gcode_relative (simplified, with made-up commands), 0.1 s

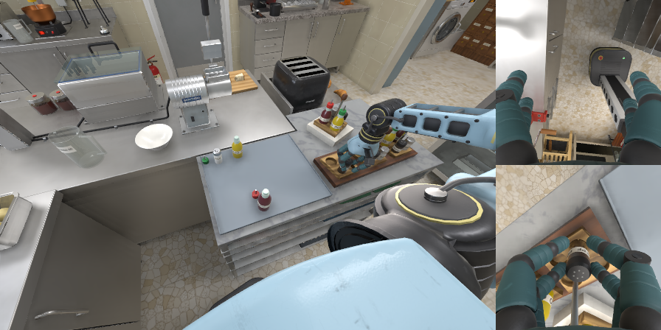R 284 -554 96, 0 0 -100, 67 74 0, 18, tips 18 -17 131, 19 17 131, -19 21 132, -19 -21 132. L 357 359 356, 0 0 -100, 0 -100 0, 112, tips 19 66 131, 19 -66 131, -19 -66 131, -19 66 131. Base. Head -30 52. Camera 117 -38 612, 53 -31 -79, -50 -87 0

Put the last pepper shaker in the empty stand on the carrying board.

T1 G91 G1 X-0.1 Y0.1 Z-2.2 A0.0 B0.0 C0.0 S18.5
T1 M100 (ring) 0.0 1.1 -1.1
